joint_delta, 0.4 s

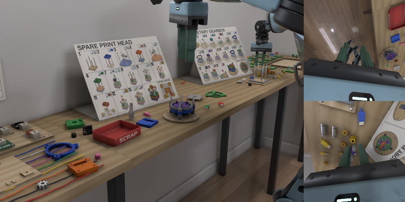R joints 106 105 -110 66 -80 70 49, 189 -792 70, 1 0 -100, 100 1 1, 22. L joints 122 71 -83 114 -78 105 -101, 405 369 300, 0 0 -100, 57 -82 0, 33. Torso joints 466. Base. Camera 271 1126 429, 26 -92 -30, -96 -28 0

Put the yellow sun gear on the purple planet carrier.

R490496466513516458504500 L501500500500500500500500
